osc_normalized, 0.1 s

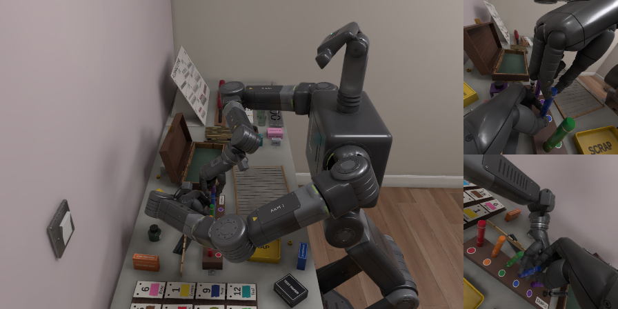R 381 -7 148, 0 1 -100, 99 11 0, 2, tips 12 34 125, 19 57 126, 7 45 77, -9 40 69, -21 39 61. L 384 -7 71, -74 -1 -67, -1 100 0, 3, tips 16 -34 124, 16 -58 126, 7 -45 63, -10 -43 56, -22 -42 51. Base. Camera 310 999 980, 1 -83 -56, -100 -2 2

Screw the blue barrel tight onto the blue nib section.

[0.000, 0.000, 0.000, 0.000, 0.000, 0.000, 1.00, 0.007, -0.002, -0.005, 0.000, 0.000, 0.000, 0.000, 0.000, 0.000, 0.000, 0.000, 0.000, 0.000, 0.000, 0.000, 0.000, 0.000, 0.000, 0.000, 0.000, 0.000, 1.00, 0.000, 0.000, 0.000, 0.000, 0.000, 0.000, 0.000, 0.000, 0.000, 0.000, 0.000, 0.000, 0.000, 0.000, 0.000, 0.000, 0.000, 0.000]
